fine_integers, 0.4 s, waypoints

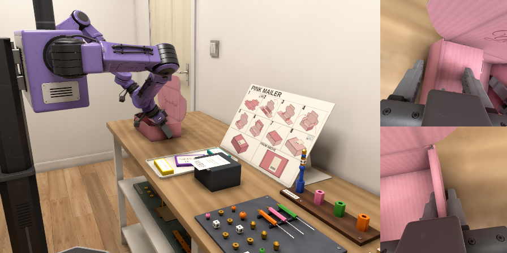R 510 6 25, 53 -9 -84, -9 -99 5, 16. L 528 233 95, 52 -34 -78, -6 -93 36, 65. Base. Camera -115 -1160 474, 51 80 -30, 84 -54 0
50963,552,2490,29440,-1079,8531,1566,52808,23329,9480,26550,581,7708,6518,0,0,0

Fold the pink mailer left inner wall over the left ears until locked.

51032,485,2235,29395,-1081,8646,1481,52650,21088,6975,27925,-98,8089,6551,-2,0,3
